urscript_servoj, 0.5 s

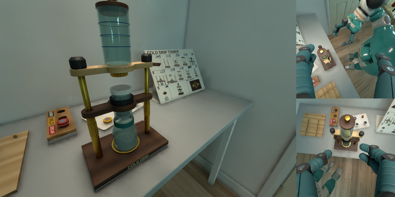R joints 111 64 -50 129 97 -87 148, 374 -55 1191, 45 31 -84, 61 -80 3, 59, tips 0 -39 145, 12 38 147, -12 38 146. L joints 112 55 -29 77 -49 107 -101, 380 85 1381, -16 -68 -72, -98 5 17, 126, tips 0 75 145, 12 -74 147, -12 -74 147. Torso joints 468. Base. Head -9 24. Camera 199 -14 1052, 90 -14 -41, -15 -99 0
servoj([1.9449, 1.1192, -0.8660, 2.2545, 1.6986, -1.5214, 2.5782]) # right
rq_move(135) # right
set_thumb([0.000, -0.039, 0.145]) # right
set_index([0.012, 0.038, 0.147]) # right
set_middle([-0.012, 0.038, 0.146]) # right
servoj([1.9509, 0.9560, -0.4991, 1.3437, -0.8525, 1.8632, -1.7560]) # left
rq_move(0) # left
set_thumb([0.000, 0.075, 0.145]) # left
set_index([0.012, -0.074, 0.147]) # left
set_middle([-0.012, -0.074, 0.147]) # left
set_torso([0.468])
set_base([0.000, 0.000, 0.0000])
set_head([-0.1501, 0.4195])

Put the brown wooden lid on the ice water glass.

servoj([1.9419, 1.2232, -0.8023, 2.4530, 1.6638, -1.4849, 2.8119]) # right
rq_move(134) # right
set_index([0.012, 0.038, 0.146]) # right
servoj([1.9512, 0.9558, -0.4996, 1.3429, -0.8530, 1.8641, -1.7565]) # left
